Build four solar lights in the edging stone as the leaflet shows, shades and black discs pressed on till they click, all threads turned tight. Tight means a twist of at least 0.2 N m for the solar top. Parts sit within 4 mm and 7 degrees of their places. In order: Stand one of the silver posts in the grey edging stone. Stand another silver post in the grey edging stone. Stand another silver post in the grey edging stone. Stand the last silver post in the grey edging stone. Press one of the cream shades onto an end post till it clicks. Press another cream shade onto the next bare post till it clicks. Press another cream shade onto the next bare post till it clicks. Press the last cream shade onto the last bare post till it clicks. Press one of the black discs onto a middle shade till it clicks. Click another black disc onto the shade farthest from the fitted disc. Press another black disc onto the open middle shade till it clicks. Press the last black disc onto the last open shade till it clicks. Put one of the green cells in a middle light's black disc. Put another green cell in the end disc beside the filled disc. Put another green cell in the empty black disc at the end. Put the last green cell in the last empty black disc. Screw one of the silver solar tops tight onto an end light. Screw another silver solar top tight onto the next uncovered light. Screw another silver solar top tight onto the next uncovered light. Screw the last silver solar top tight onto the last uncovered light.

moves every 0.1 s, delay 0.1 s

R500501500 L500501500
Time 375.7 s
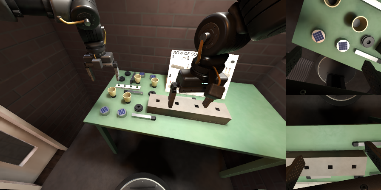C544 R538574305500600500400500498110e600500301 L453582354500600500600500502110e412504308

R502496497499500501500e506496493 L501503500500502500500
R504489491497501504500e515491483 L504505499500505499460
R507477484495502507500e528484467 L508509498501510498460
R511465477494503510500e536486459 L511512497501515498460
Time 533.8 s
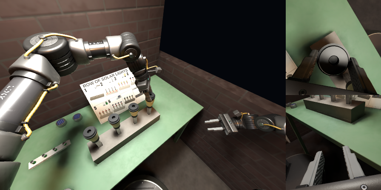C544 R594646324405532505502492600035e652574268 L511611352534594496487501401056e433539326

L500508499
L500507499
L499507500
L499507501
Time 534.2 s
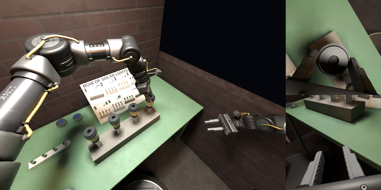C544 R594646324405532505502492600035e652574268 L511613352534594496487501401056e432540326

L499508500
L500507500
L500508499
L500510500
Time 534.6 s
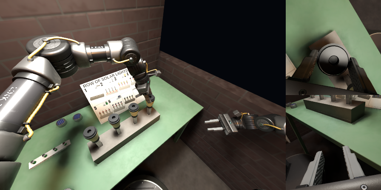C544 R594646325405532505502492600035e652574268 L511614352534594496487501401056e432541327

L499513500
L499515500499500501500
L499517500
L500502502500500500500
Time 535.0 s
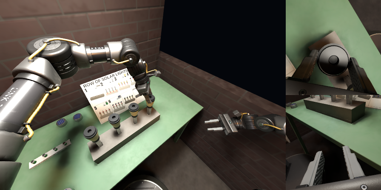C544 R594646325405532505502491600035e652574269 L511615353535594497487501401056e432541327

L499502501499500501500
hold
L500502499500500501500
hold
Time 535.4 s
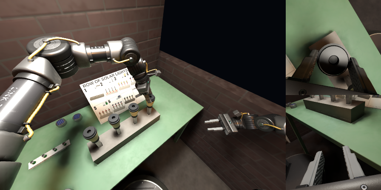C544 R594646325405532505502492600035e651574268 L511615352535594496487501401056e432541326

hold
hold
hold
hold
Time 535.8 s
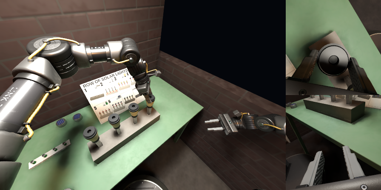C544 R594646324405532505502492600035e652574268 L511615352535594496487501401056e432541326

L499502500500500501516
L499502499
hold
hold
hold
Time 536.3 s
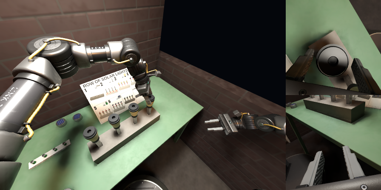C544 R594646324405532505502492600035e652574268 L511615352534594496487501401072e432541326

L500501500
hold
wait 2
L495491500
L489482500500501501500
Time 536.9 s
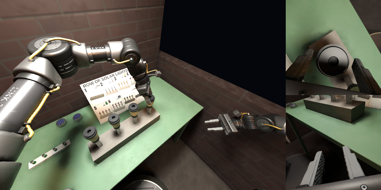C544 R594646324405532505502492600035e651574268 L510614352534594496487501401072e432540326

L473478501503506500500
L457483500507513499467
L444492498509517499500
L440500495510519500500e443493487
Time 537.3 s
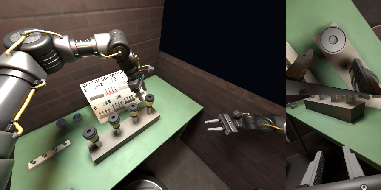C544 R594646324405531505502492600035e651574268 L495607352534594499473508404057e417535324

L440505491510519500500e443494483
L443507488510519500500
L442509486510519501500
L442510484510518501500
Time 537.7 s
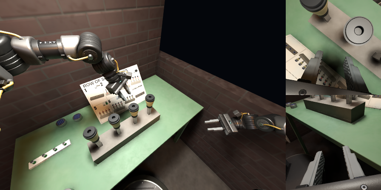C544 R594646324405531505502492600035e651574268 L469610347534594504446523419039e395534316

L442511482509518501500
L444512480509518502500
L444512479509519502500e453505465
L446512478509519502500e455505462
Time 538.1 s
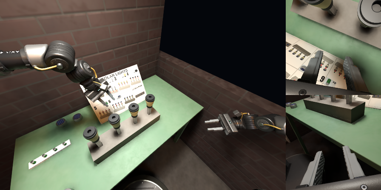C544 R594646324405531505502492600035e652574268 L447614339534594508427531439039e374537304

L445513476509519503500
L446514475509519503500
L446514474509519503500
L446515473509519504500
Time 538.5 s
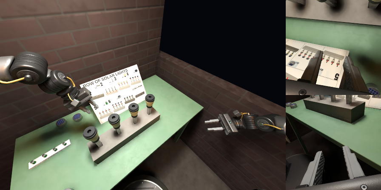C544 R594646324405532505502492600035e652574268 L425619329533594511413535464039e357542286

L447515472509519504500
L449515472509519504500
L449516470509519505500
L450516470509519505500
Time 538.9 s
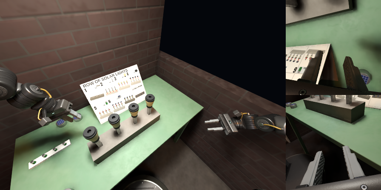C544 R594646324405531505502492600035e652574268 L407624319531594515406533488039e345549265

L450516469508519505500
L450516469508519506500
L451517468508519506500
L452517467508519506500
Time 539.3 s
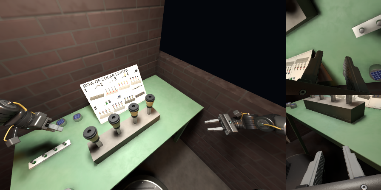C544 R594646324405532505502492600035e652574268 L387630307528594518405526517039e340557241

L452518466507519506500
L453518466507519507500e504520448
L454519466507519507500e505515453
L456520466507519507500e507505455
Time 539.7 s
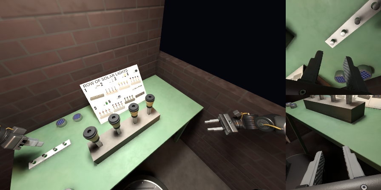C544 R594646324405532505502492600035e652574268 L366638292525594521412513546039e340564220

L456522464506519507500e508496459
L459521466506518508500e508498465
L468520474505515507500e507501475
L478518482504511505500
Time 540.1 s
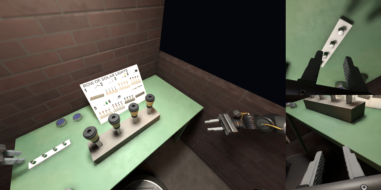C544 R594646325405532505502492600035e652574268 L351646280522595523424501565039e343564206

L489512492
L496505497501502501500
L500501500
hold
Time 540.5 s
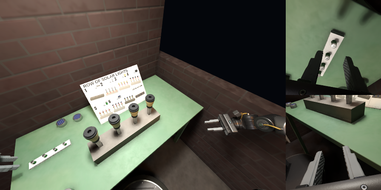C544 R594647324405532505502492600035e651574268 L350648278521595524427499568039e344564204

hold
L502510503499500500500e499506504
L504520506
L506527508
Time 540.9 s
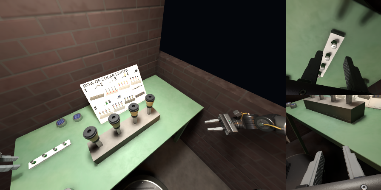C544 R594645324405532505502492600035e652573268 L350649279521595523426500568039e343564206

L506528507
L505527505
L504522504
L504517504500500501500
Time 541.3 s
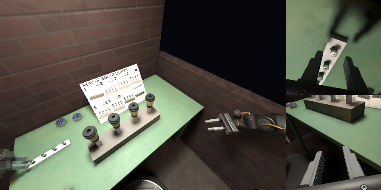C544 R594645324405532505502492600035e652573267 L353659282521595523427500568039e342564212

L503513503500500501461
L502509502
hold
L500502500
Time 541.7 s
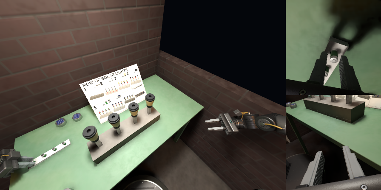C544 R594645324405532505502492600035e652573267 L354663283520595522427500568013e341564215

hold
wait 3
L501491501
L505481503500501500500
L519473511499505499500
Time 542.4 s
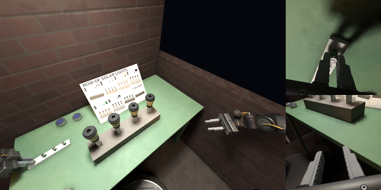C544 R594645324405532505502492600035e652573267 L355658283521595523427500568012e342564213

L534472519499508498500
L544473526500510498500
L547476526500510498500
L548477526500511498500
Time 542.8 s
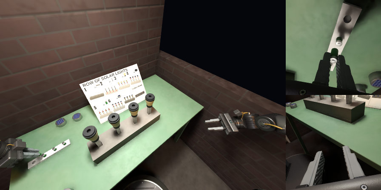C544 R594645324405532505502492600035e652573267 L369648292525595520435501576012e340562222

L548477525500511498500
L549477525500511498500
L549477524500511498500
L549477523500512498500
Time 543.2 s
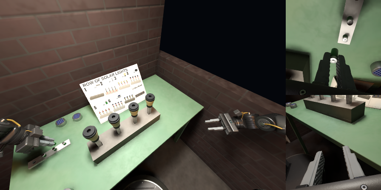C544 R594645324405532505502492600035e652573267 L391637303530594515449503586012e339559239

Re500500499 L549476522500512498500e507485551
L549476521500512499500
L550475521501512499500
L551477519500512500500
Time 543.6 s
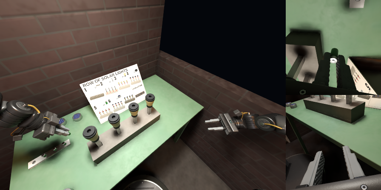C544 R594645324405532505502492600035e652574267 L408629310533594510463503593012e343553260

L550476518500512500500
L550475516500512500500e525476551
L550474514501513499500e530475547
L550473513501513500500e533473545
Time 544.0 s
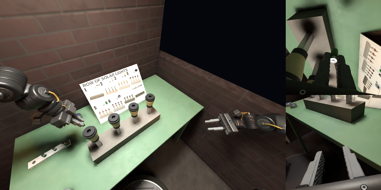C544 R594645324405532505502492600035e652573267 L431617317534594504481502598012e354544281

L550473511500513500500e537474543
L550473508500513501500
L550473505500513501500
L550473500500514501500
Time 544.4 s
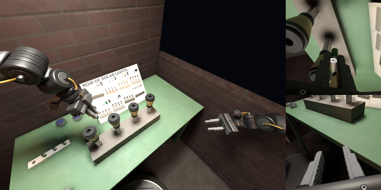C544 R594645324405532505502492600035e652573267 L451606320533594498499502600012e369534297

L548476496499513501500
L538487492499511501500
L525499492499508501500
L511504494
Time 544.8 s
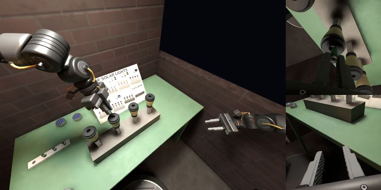C544 R594645324405531505502492600035e651574267 L464601318530595493512503599012e383527307

hold
hold
hold
hold
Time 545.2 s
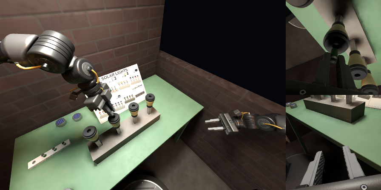C544 R594645324405532505502492600035e652574267 L465602317531595493513503599012e384528308

L500503500
L499505500e500498499
L499507500499500500500
L500507501
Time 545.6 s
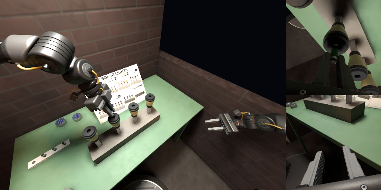C544 R594645324405532505502492600035e652573267 L465603317530595492513504599012e384527308

L500507501
L500507500
L500507500
L500507500
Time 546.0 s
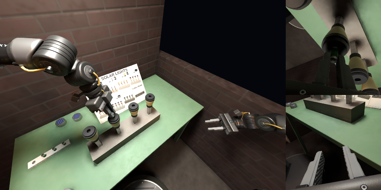C544 R594645324405532505502492600035e652573267 L465605317530595492513504599012e384529308

L500507500
L499507500
L499507500
L499507500
